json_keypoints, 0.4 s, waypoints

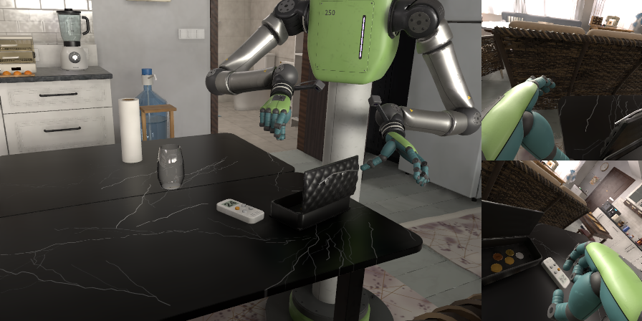R 510 -12 914, 27 9 -96, 92 28 29, 21, tips 17 22 106, 17 72 108, 6 43 74, -10 41 66, -21 39 60. L 455 270 860, 69 -17 -70, -36 -92 -13, 96, tips 15 32 111, 21 -125 111, 4 -126 112, -12 -126 109, -30 -122 87. Camera 1508 502 1223, -80 -51 -31, -54 84 2
{"right": {"points": [477.2, -22.8, 1029.0, 491.2, -17.4, 908.2, 528.4, -6.0, 919.8], "thumb": [17.1, 22.0, 106.4], "index": [16.8, 71.8, 108.1], "middle": [6.2, 43.4, 74.3], "ring": [-9.8, 40.6, 65.7], "little": [-21.3, 38.7, 59.6]}, "left": {"points": [371.5, 291.1, 943.9, 433.7, 216.6, 852.5, 475.4, 323.9, 867.1], "thumb": [15.5, 32.3, 110.6], "index": [20.6, -125.2, 111.1], "middle": [3.7, -125.9, 112.3], "ring": [-12.5, -126.3, 108.6], "little": [-29.6, -121.8, 87.4]}}

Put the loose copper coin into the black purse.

{"right": {"points": [459.3, -60.4, 1045.0, 478.1, -53.6, 924.9, 515.0, -41.6, 938.5], "thumb": [16.7, 22.2, 106.9], "middle": [6.3, 43.9, 73.6], "ring": [-9.8, 40.6, 65.9], "little": [-21.1, 38.7, 59.6]}, "left": {"points": [371.6, 290.9, 944.0, 433.8, 216.8, 852.4, 475.3, 323.7, 867.1], "thumb": [15.4, 32.4, 110.6], "index": [20.7, -125.1, 111.1], "middle": [4.1, -125.7, 112.8], "ring": [-12.4, -126.3, 108.6], "little": [-29.7, -122.0, 87.5]}}
